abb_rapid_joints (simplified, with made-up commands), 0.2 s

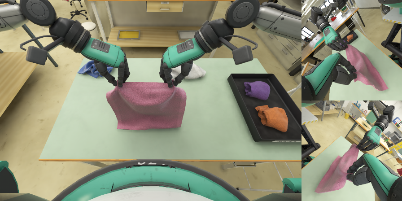R joints 85 59 -81 122 108 -60 -31, 357 -65 1065, -2 4 -100, 0 100 4, 0, tips 16 35 125, 22 49 125, 6 50 126, -13 46 122, -28 49 109. L joints 104 66 -101 123 119 -54 -41, 358 101 1067, -1 -5 -100, -1 100 -5, 0, tips 16 -35 125, 22 -50 126, 8 -48 125, -13 -47 121, -28 -49 109. Torso joints 327. Base. Head 0 54. Camera 93 0 1370, 54 0 -84, 0 -100 0
T_ROB_R: MoveAbsJ [85.2,58.7,-80.7,122.1,108.2,-60.2,-31.3], v10, fine, tool0;
T_ROB_R: g_MoveTo 0.0;
T_ROB_R: Set_thumb [15.6,34.8,124.8];
T_ROB_R: Set_index [21.5,49.2,125.3];
T_ROB_R: Set_middle [5.9,50.2,126.1];
T_ROB_R: Set_ring [-12.7,46.5,122.0];
T_ROB_R: Set_little [-28.0,49.3,109.5];
T_ROB_L: MoveAbsJ [104.1,65.5,-101.1,123.1,118.9,-54.3,-41.0], v10, fine, tool0;
T_ROB_L: g_MoveTo 0.0;
T_ROB_L: Set_thumb [16.0,-34.8,124.8];
T_ROB_L: Set_index [21.5,-50.4,125.7];
T_ROB_L: Set_middle [7.6,-48.1,124.6];
T_ROB_L: Set_ring [-12.8,-47.4,121.4];
T_ROB_L: Set_little [-27.7,-48.9,108.8];
Set_torso [327.1];
Set_base [0.0,0.0,0.0];
Set_head [0.0,54.4];

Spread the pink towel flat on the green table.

T_ROB_R: MoveAbsJ [83.0,55.9,-81.4,116.4,107.3,-59.6,-35.2], v200, fine, tool0;
T_ROB_R: Set_thumb [20.9,76.3,102.1];
T_ROB_R: Set_index [18.0,26.5,113.4];
T_ROB_R: Set_middle [4.8,37.8,118.9];
T_ROB_R: Set_ring [-12.7,47.3,122.0];
T_ROB_R: Set_little [-27.9,49.7,109.4];
T_ROB_L: MoveAbsJ [101.4,62.2,-102.1,117.5,118.9,-52.8,-44.9], v200, fine, tool0;
T_ROB_L: Set_thumb [20.4,-76.4,102.2];
T_ROB_L: Set_index [18.3,-25.7,112.5];
T_ROB_L: Set_middle [5.6,-37.6,118.5];
T_ROB_L: Set_ring [-12.8,-47.8,121.7];
T_ROB_L: Set_little [-27.6,-48.8,108.7];
